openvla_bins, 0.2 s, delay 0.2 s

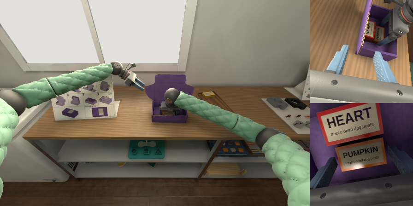R 99 76 875, 0 56 83, 100 2 -1, 102. L -86 -113 851, 77 51 39, -1 62 -78, 50. Base. Head 0 40. Camera 1480, 0 -76 -65

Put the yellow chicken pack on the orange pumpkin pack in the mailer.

138 106 107 128 127 127 236 128 128 128 128 128 128 116 128 128 128 128 128
